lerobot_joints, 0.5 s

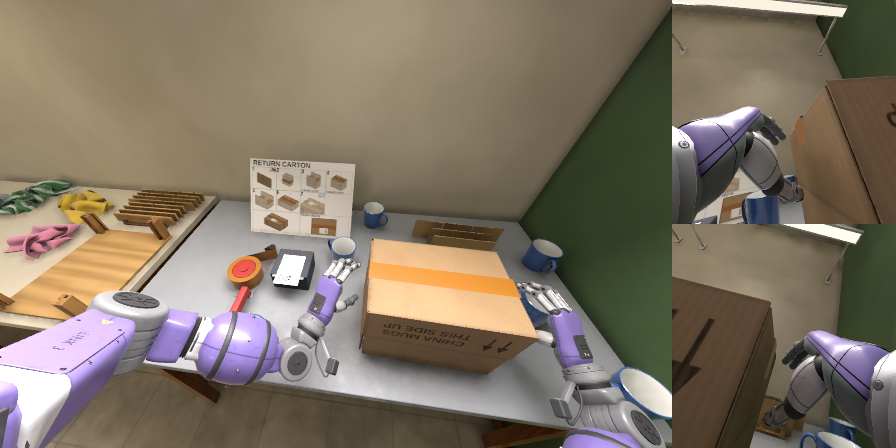R joints 4 10 40 79 118 -57 -92, 424 -380 942, 83 35 -44, 49 -10 86, 75, tips 15 2 125, 21 92 125, 4 92 125, -12 93 121. L joints 53 34 -108 93 -79 -71 153, 435 7 943, 73 -57 -38, -50 -6 -86, 75, tips 15 -2 124, 21 -92 125, 4 -92 125, -12 -92 121. Torso joints 534. Base. Head 7 41. Camera 94 11 1437, 75 10 -66, 13 -99 0
{"right_j1.pos": 4.0, "right_j2.pos": 9.6, "right_j3.pos": 40.0, "right_j4.pos": 79.4, "right_j5.pos": 117.9, "right_j6.pos": -57.0, "right_j7.pos": -91.5, "right_grip.pos": 78, "right_thumb_x.pos": 15.1, "right_thumb_y.pos": 1.9, "right_thumb_z.pos": 124.6, "right_index_x.pos": 21.0, "right_index_y.pos": 91.6, "right_index_z.pos": 125.4, "right_middle_x.pos": 4.3, "right_middle_y.pos": 91.6, "right_middle_z.pos": 125.0, "right_ring_x.pos": -12.2, "right_ring_y.pos": 92.7, "right_ring_z.pos": 121.3, "left_j1.pos": 53.3, "left_j2.pos": 33.7, "left_j3.pos": -108.3, "left_j4.pos": 92.5, "left_j5.pos": -79.5, "left_j6.pos": -71.4, "left_j7.pos": 153.4, "left_grip.pos": 78, "left_thumb_x.pos": 14.9, "left_thumb_y.pos": -2.2, "left_thumb_z.pos": 124.3, "left_index_x.pos": 21.1, "left_index_y.pos": -91.9, "left_index_z.pos": 125.2, "left_middle_x.pos": 4.0, "left_middle_y.pos": -91.6, "left_middle_z.pos": 125.4, "left_ring_x.pos": -12.0, "left_ring_y.pos": -92.0, "left_ring_z.pos": 121.4, "t1.pos": 533.6, "forward.pos": 0.0, "left.pos": 0.0, "turn_left.pos": 0.0, "pan.pos": 7.5, "tilt.pos": 41.2}

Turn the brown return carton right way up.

{"right_j1.pos": 3.5, "right_j2.pos": 8.5, "right_j3.pos": 39.5, "right_j4.pos": 81.1, "right_j5.pos": 117.2, "right_j6.pos": -56.2, "right_j7.pos": -91.3, "right_grip.pos": 78, "right_thumb_x.pos": 15.3, "right_thumb_y.pos": 2.3, "right_thumb_z.pos": 124.3, "right_index_x.pos": 20.4, "right_index_y.pos": 91.6, "right_index_z.pos": 125.3, "right_middle_x.pos": 4.3, "right_middle_y.pos": 91.7, "right_middle_z.pos": 125.0, "right_ring_x.pos": -12.2, "right_ring_y.pos": 92.6, "right_ring_z.pos": 121.3, "left_j1.pos": 53.0, "left_j2.pos": 32.4, "left_j3.pos": -107.8, "left_j4.pos": 92.1, "left_j5.pos": -79.0, "left_j6.pos": -71.2, "left_j7.pos": 152.5, "left_grip.pos": 78, "left_thumb_x.pos": 15.2, "left_thumb_y.pos": -1.4, "left_thumb_z.pos": 124.3, "left_index_x.pos": 21.1, "left_index_y.pos": -91.3, "left_index_z.pos": 125.1, "left_middle_x.pos": 4.0, "left_middle_y.pos": -91.7, "left_middle_z.pos": 125.4, "left_ring_x.pos": -12.1, "left_ring_y.pos": -91.9, "left_ring_z.pos": 121.4, "t1.pos": 533.6, "forward.pos": 0.0, "left.pos": 0.0, "turn_left.pos": 0.0, "pan.pos": 7.5, "tilt.pos": 41.2}
